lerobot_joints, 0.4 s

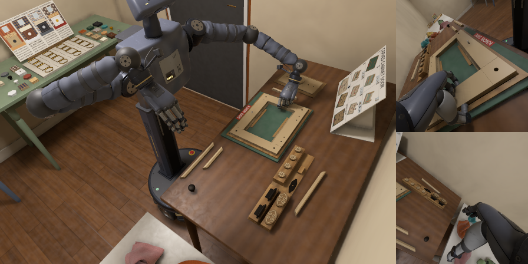R joints -4 110 42 126 102 -81 48, 401 -300 451, 0 0 -100, 100 0 0, 96, tips 15 -12 123, 21 106 124, 4 106 125, -13 107 122, -28 104 102. L joints 54 59 -72 61 119 -73 -101, 500 405 16, 0 1 -100, 1 100 1, 28, tips 17 -18 107, 16 -77 108, 6 -45 63, -10 -42 56, -22 -41 51. Torso joints 768. Base. Camera 919 -704 1052, -49 49 -72, 78 61 -11
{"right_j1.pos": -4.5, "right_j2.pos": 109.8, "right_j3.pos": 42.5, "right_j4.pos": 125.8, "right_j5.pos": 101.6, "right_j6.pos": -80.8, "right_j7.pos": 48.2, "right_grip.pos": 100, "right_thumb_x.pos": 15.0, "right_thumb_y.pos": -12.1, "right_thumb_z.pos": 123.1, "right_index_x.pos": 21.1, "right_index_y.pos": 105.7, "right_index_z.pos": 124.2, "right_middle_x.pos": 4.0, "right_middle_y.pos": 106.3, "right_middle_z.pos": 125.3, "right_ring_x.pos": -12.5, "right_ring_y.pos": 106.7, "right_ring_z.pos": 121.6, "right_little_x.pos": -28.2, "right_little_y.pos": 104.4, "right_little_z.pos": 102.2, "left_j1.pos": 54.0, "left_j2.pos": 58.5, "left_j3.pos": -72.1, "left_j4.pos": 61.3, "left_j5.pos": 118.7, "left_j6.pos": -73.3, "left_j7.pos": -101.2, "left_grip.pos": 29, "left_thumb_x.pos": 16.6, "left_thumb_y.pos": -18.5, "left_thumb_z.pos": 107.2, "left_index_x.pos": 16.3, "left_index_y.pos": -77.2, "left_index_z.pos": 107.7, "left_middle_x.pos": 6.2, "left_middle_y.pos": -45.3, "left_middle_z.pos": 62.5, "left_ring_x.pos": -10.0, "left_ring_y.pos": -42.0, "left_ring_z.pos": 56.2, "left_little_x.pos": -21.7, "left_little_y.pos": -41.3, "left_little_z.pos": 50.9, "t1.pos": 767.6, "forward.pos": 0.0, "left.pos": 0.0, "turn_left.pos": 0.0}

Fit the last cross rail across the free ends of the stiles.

{"right_j1.pos": -4.4, "right_j2.pos": 109.8, "right_j3.pos": 42.5, "right_j4.pos": 125.9, "right_j5.pos": 101.6, "right_j6.pos": -80.9, "right_j7.pos": 48.2, "right_grip.pos": 100, "right_thumb_x.pos": 14.9, "right_thumb_y.pos": -12.0, "right_thumb_z.pos": 123.1, "right_index_x.pos": 21.1, "right_index_y.pos": 105.6, "right_index_z.pos": 124.3, "right_middle_x.pos": 3.9, "right_middle_y.pos": 106.3, "right_middle_z.pos": 125.3, "right_ring_x.pos": -12.6, "right_ring_y.pos": 106.7, "right_ring_z.pos": 121.6, "right_little_x.pos": -28.2, "right_little_y.pos": 104.3, "right_little_z.pos": 102.2, "left_j1.pos": 54.2, "left_j2.pos": 58.8, "left_j3.pos": -71.9, "left_j4.pos": 61.8, "left_j5.pos": 118.5, "left_j6.pos": -73.4, "left_j7.pos": -100.9, "left_grip.pos": 30, "left_thumb_x.pos": 16.0, "left_thumb_y.pos": -16.7, "left_thumb_z.pos": 107.7, "left_index_x.pos": 15.7, "left_index_y.pos": -78.7, "left_index_z.pos": 108.7, "left_middle_x.pos": 6.3, "left_middle_y.pos": -44.5, "left_middle_z.pos": 63.0, "left_ring_x.pos": -10.2, "left_ring_y.pos": -42.2, "left_ring_z.pos": 56.0, "left_little_x.pos": -21.3, "left_little_y.pos": -41.3, "left_little_z.pos": 50.8, "t1.pos": 767.5, "forward.pos": 0.0, "left.pos": 0.0, "turn_left.pos": 0.0}
